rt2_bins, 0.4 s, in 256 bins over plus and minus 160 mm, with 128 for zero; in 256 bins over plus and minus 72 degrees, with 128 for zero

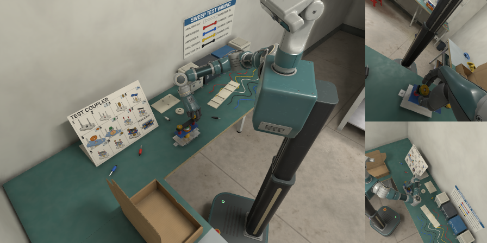R 391 -201 134, 0 0 -100, -81 58 0, 33, tips 15 23 124, 24 70 126, 7 71 125, -10 40 66, -22 39 60. Base. Camera 167 746 1113, 20 -66 -72, -96 -29 0

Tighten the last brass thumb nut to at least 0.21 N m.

0 127 128 128 127 128 127 201 128 132 128 128 127 128 128 123 128 128 128 128 128 128 128 128 128 128
